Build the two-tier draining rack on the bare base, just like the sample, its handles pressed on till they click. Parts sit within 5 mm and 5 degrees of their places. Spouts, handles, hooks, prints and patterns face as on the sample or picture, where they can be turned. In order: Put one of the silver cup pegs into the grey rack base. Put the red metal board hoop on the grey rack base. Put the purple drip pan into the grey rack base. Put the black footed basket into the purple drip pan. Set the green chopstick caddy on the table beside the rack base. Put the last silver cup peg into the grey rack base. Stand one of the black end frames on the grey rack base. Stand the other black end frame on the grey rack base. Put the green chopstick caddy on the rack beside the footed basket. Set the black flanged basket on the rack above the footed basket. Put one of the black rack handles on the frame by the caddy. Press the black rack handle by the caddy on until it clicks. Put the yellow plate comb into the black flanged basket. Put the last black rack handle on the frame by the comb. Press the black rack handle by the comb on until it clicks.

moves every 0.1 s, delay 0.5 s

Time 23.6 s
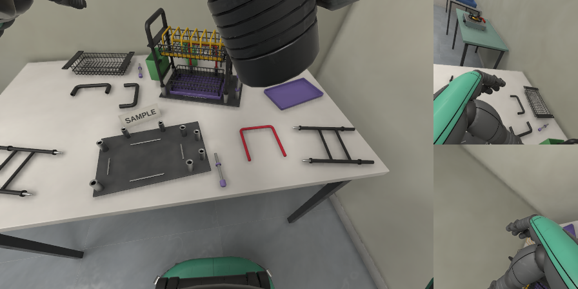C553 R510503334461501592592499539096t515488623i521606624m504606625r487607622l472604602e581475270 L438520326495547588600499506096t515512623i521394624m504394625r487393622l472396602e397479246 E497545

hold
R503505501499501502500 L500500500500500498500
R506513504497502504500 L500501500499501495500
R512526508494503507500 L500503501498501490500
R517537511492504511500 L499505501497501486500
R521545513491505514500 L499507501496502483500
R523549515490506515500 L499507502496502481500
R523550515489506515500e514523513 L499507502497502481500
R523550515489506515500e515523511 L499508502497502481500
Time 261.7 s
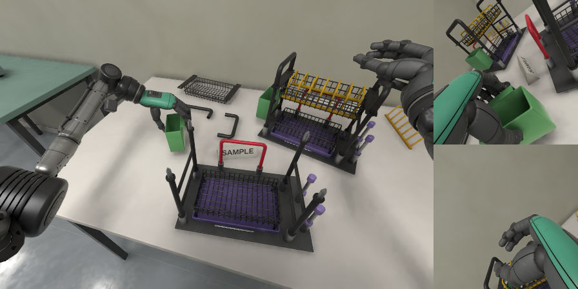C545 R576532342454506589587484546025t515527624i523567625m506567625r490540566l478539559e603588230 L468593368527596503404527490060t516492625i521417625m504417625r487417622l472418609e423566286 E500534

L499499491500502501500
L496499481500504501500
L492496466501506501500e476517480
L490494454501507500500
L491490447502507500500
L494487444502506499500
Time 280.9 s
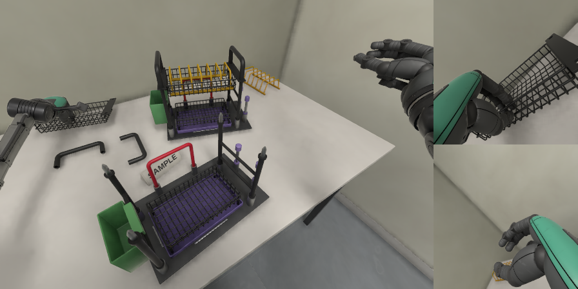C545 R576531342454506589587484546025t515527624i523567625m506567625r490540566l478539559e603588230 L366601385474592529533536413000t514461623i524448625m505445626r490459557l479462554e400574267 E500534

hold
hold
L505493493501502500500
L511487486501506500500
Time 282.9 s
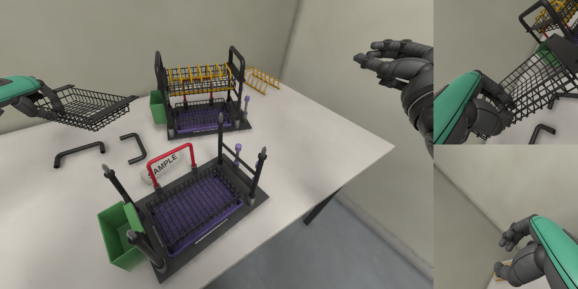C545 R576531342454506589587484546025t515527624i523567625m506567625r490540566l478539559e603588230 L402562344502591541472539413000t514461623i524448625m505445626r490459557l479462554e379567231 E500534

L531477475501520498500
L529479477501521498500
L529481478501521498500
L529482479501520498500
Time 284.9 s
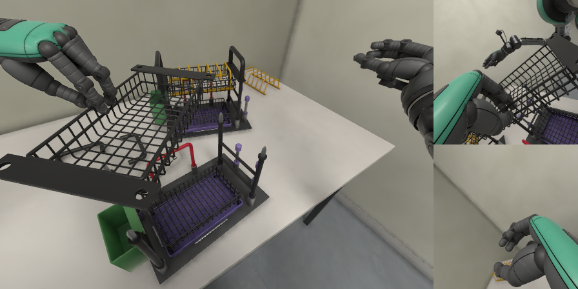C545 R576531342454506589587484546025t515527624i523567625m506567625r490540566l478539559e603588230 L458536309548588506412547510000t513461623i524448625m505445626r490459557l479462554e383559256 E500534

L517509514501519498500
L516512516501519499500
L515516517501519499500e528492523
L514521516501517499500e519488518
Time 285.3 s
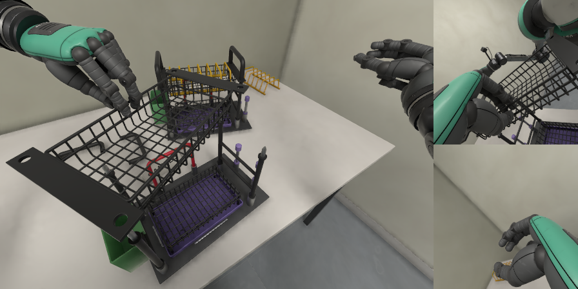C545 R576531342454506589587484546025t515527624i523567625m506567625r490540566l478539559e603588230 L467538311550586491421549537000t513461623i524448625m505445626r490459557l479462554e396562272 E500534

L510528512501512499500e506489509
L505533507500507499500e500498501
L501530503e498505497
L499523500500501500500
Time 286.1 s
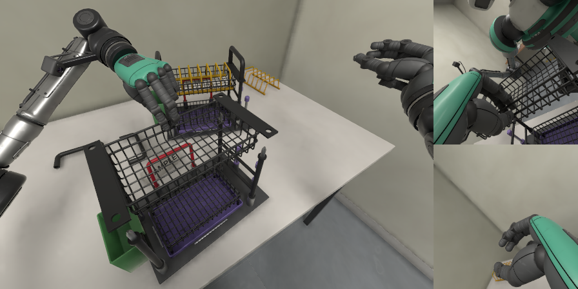C545 R576532342454506589587484546025t515527624i523567625m506567625r490540566l478539559e603588230 L477554320545585473443550565000t513461623i524448625m505445626r490459557l479462554e410559284 E500534

hold
L500500500
L500502499498499500500
L501504499
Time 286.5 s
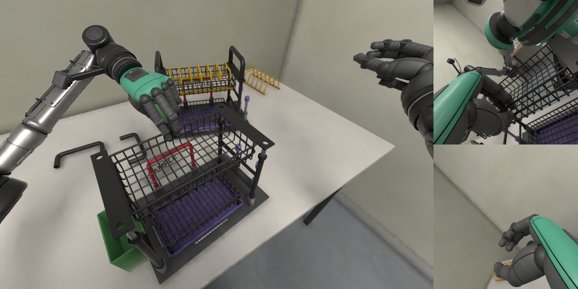C545 R576531342454506589587484546025t515527624i523567625m506567625r490540566l478539559e603588230 L477559320545585474443550565000t513461623i524448625m505445626r490459557l479462554e410561283 E500534

L500505499498498500500
L500506500
L500507500
L500508500
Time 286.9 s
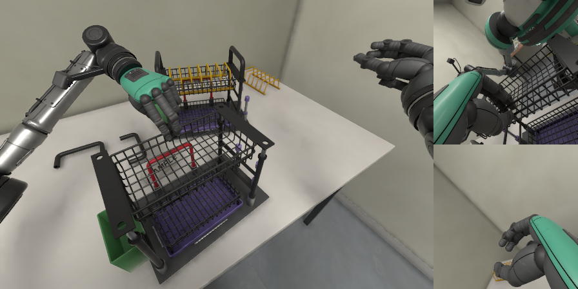C545 R576532342454506589587484546025t515527624i523567625m506567625r490540566l478539559e603588230 L477560320545585473443550565000t513461623i524448625m505445626r490459557l479462554e410561283 E500534

L500510499
L500512499
L500513499
L500510500
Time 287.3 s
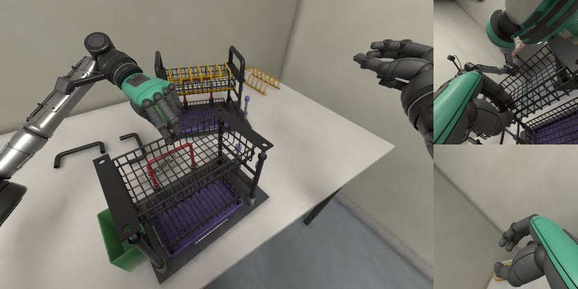C545 R576531342454506589587484546025t515527624i523567625m506567625r490540566l478539559e603588230 L477562320545585473442551563000t513461623i524448625m505445626r490459557l479462554e410562282 E500534

L500505500
hold
hold
hold
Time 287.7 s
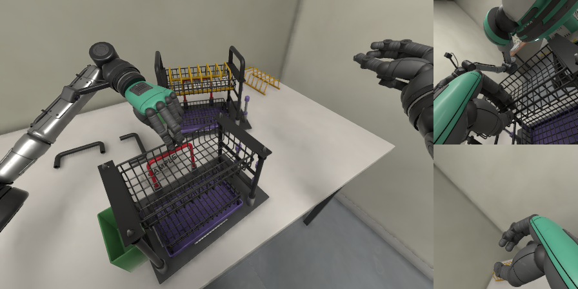C545 R576531342454506589587484546025t515527624i523567625m506567625r490540566l478539559e603588230 L477567319545585473442551563000t513461623i524448625m505445626r490459557l479462554e409564281 E500534

Lt502491497i499506498m500505498l500501500
Lt500499500i500501500m500501500l500500501
Lt500501500i500499500m500499500l500499500
Lt500501500i499499500m500498500l500499500
Lt500502499i499498499m500498499
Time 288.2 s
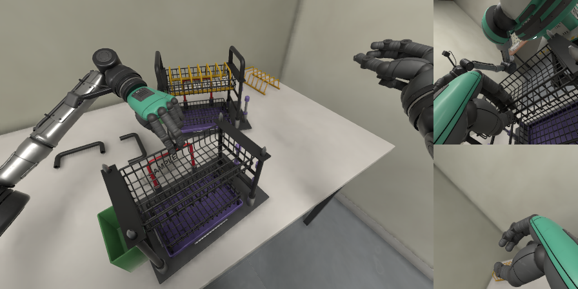C545 R576531342454506589587484546025t515527624i523567625m506567625r490540566l478539559e603588230 L477569320545585473442551563000t513461623i524448625m505444626r490459557l479462554e409565281 E500534

Lt500502499i500497499m500498499
Lt501510500i501488499m500492499r500501502l501500502
Lt502509501i500489500r500501506l500500503
Lt502506502i500492501m501495500
Lt501501501l500500503
Lr500500502l500499503
L500500500r500500502l501500502
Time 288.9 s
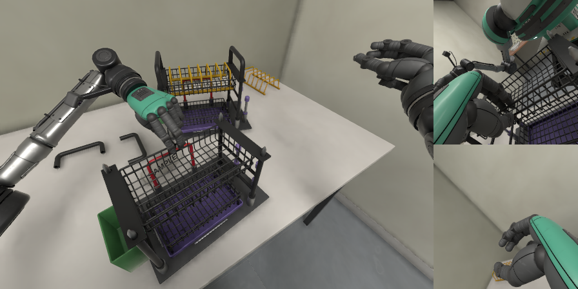C545 R576532342454506589587484546025t515527624i523567625m506567625r490540566l478539559e603588230 L477568320545585473442551563007t513464623i524444625m505441626r490459557l479461554e409565281 E500534

hold
Lr500500502
hold
L500498500t500503500i500498500m500498500l500499500
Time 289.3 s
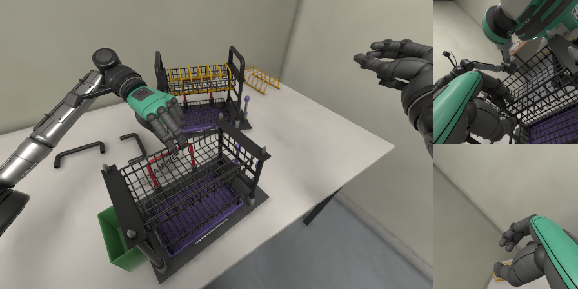C545 R576532342454506589587484546025t515527624i523567625m506567625r490540566l478539559e603588230 L477569320545585473442551563022t515472624i524434626m506435626r491460563l478462558e409565281 E500534

L500491500t500505500i500496500m500495500
L499482500
L496476503500498501500
L493476508500494503500
L488490514499489505500
L484507519499485507500e487493495
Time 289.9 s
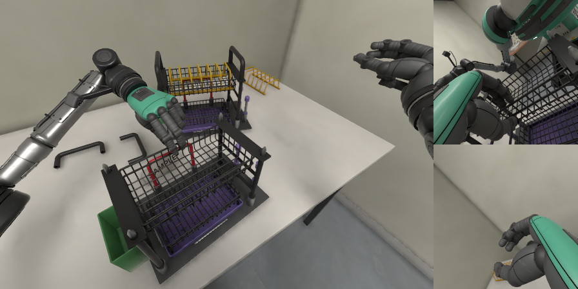C545 R576531342454506589587484546025t515527624i523567625m506567625r490540566l478539559e603588230 L477569320545585473442551563023t515472624i524434626m506434626r491460565l479461559e410565281 E500534

L482518522498483507500e485496492
L481519523499482508500
L481519522499482508500
L481519522499482508500
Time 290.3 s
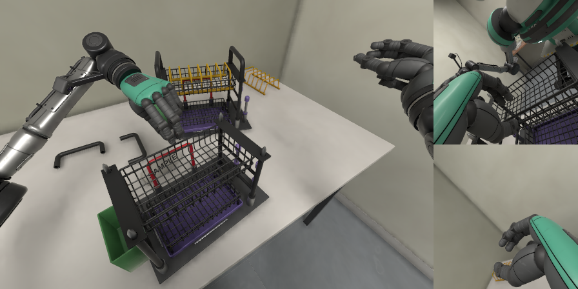C545 R576531342454506589587484546025t515527624i523567625m506567625r490540566l478539559e603588230 L476560321545586474439550561031t515476624i524430626m506430626r491460566l479461559e409562282 E500534

L481520522499482508500
L481520523499483508500
L480520523499483508500
L480520523499483508500
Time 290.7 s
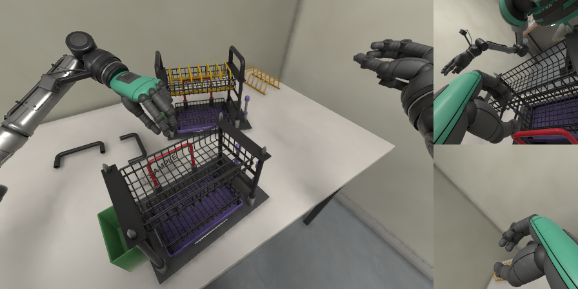C545 R576531342454506589587484546025t515527624i523567625m506567625r490540566l478539559e603588230 L468566331540590483420543542031t515476624i524430626m506430626r491460566l479461559e403559279 E500534

L479520523499482508500
L479520523500482508500
L478521523500483508500
L478521524499483508500
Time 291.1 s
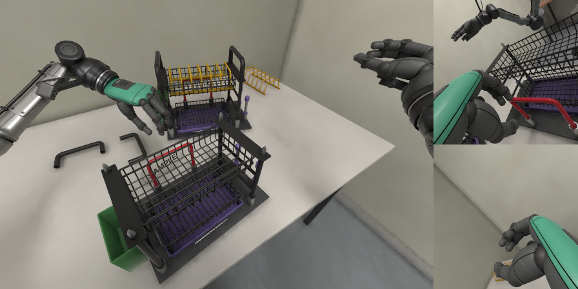C545 R576531342454506589587484546025t515527624i523567625m506567625r490540566l478539559e603588230 L460575341533594490408535520031t515476624i524430626m506430626r491460566l479461559e400559277 E500534

L477521524499483509500
L477521524500483509500
L476521524500483509500
L476521524500483509500
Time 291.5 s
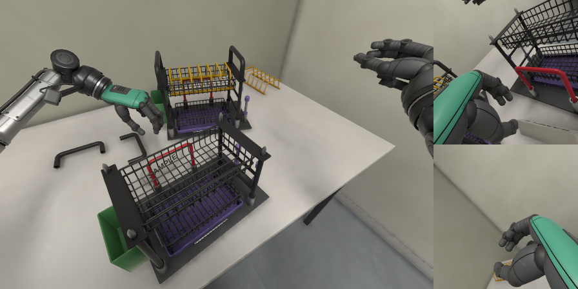C545 R576531342454506589587484546025t515527624i523567625m506567625r490540566l478539559e603588230 L451583351524597496403524495031t515476624i524430626m506430626r491460566l479461559e398559276 E500534

L478520523500484509500
L480518520500486508500
L484513516500489506500
L489509511500493505500
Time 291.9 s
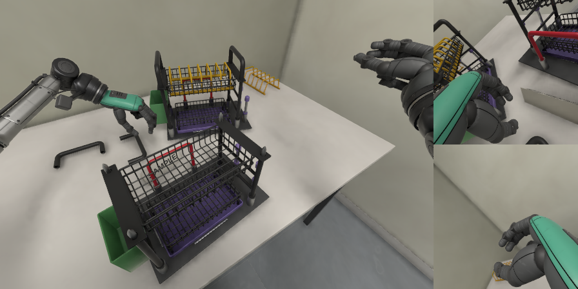C545 R576531342454506589587484546025t515527624i523567625m506567625r490540566l478539559e603588230 L443591359515599498404514475031t515476624i524430626m506430626r491460566l479461559e399558276 E500534

L494504506501496503500
hold
hold
hold
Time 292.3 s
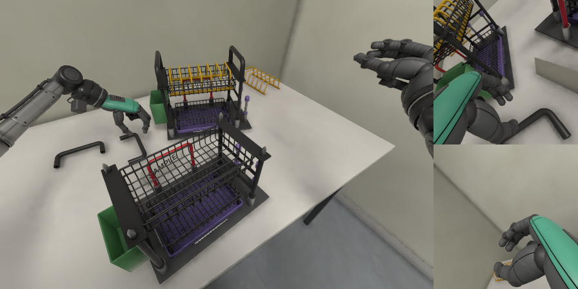C545 R576531342454506589587484546025t515527624i523567625m506567625r490540566l478539559e603588230 L432600370503600499412502452031t515476624i524430626m506430626r491460566l479461559e402557279 E500534

hold
L501508499e499499501
L501516499
L501521499
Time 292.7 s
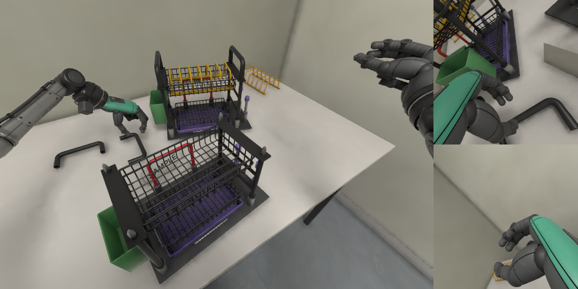C545 R576531342454506589587484546025t515527624i523567625m506567625r490540566l478539559e603588230 L430602372499600500415499448031t515476624i524430626m506430626r491460566l479461559e402557279 E500534

L501522499
L500520500500500499500
L500517500
L500514500
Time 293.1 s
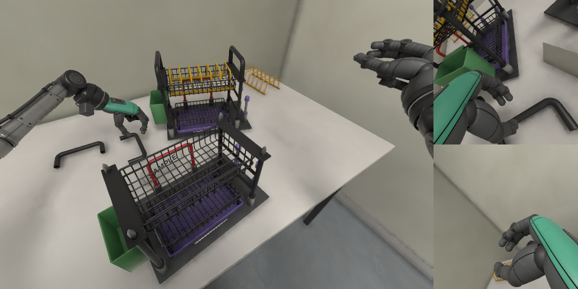C545 R576531342454506589587484546025t515527624i523567625m506567625r490540566l478539559e603588230 L430605372499600500415499448031t515476624i524430626m506430626r491460566l479461559e402557279 E500534

L500513499
L500508499
L500503500
L500501500
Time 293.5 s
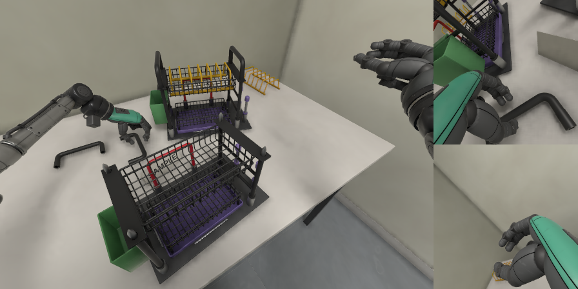C545 R576532342454506589587484546025t515527624i523567625m506567625r490540566l478539559e603588230 L430613372500600500415500448031t515476624i524430626m506430626r491460566l479461559e403560279 E500534

hold
hold
Lt500495500i500506500m500505500
hold
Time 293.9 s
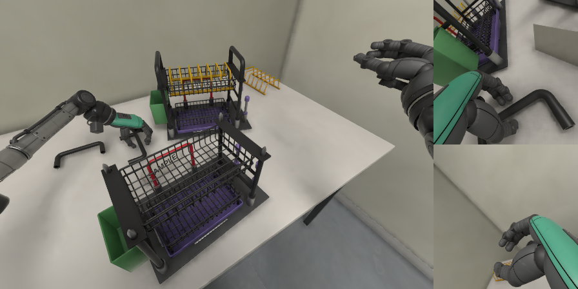C545 R576531342454506589587484546025t515527624i523567625m506567625r490540566l478539559e603588230 L430617372500600500415500448031t515476624i524431626m506430626r491460566l479461559e404562279 E500534

Lt500495500i500506500m500506500
Lt500496500i499507500m500506500
Lt500496500i499507500m500506500
Lt500496500i500508499m500506500
Lt500496500i500508499m500506500
Lt500499499i500503499m500501499
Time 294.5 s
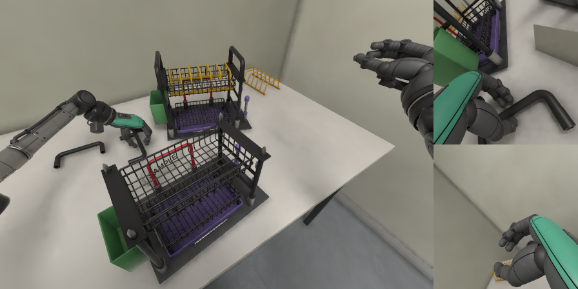C545 R576532342454506589587484546025t515527624i523567625m506567625r490540566l478539559e603588230 L431617372500600500415500448022t515472624i524435626m506435626r491460566l479461559e404562279 E500534

Lt501493498i499504499m500503498
Lt501486496i498506498m500505497r499500497l500500497
Lt502483495i498508497m500507497
Lr500500497
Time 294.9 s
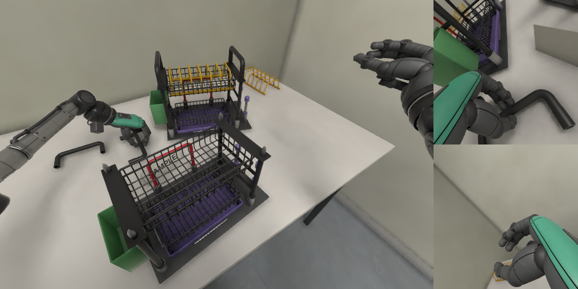C545 R576531342454506589587484546025t515527624i523567625m506567625r490540566l478539559e603588230 L431617372500600500415500448013t515469625i524441626m506441626r491460566l479461559e404562279 E500534

Lt502484495i498510497m499508497r500500497l501499498
Ll501499498
Lr500500497l501499498
Lr500499497l500500498
